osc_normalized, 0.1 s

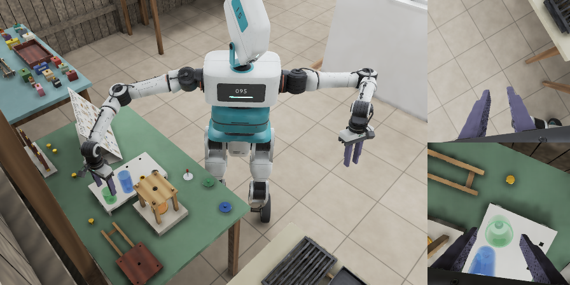R 416 -599 861, 0 0 -100, -50 -87 0, 82. L 333 471 1008, 16 8 -98, 42 -91 0, 32. Base. Camera 1319 -7 2112, -70 -7 -72, -7 100 -3

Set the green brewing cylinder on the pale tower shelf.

[0.003, 0.001, -0.084, 0.000, 0.000, 0.000, -0.28, 0.000, 0.000, 0.000, 0.000, 0.000, 0.000, 0.50, 0.000, 0.000, 0.000]
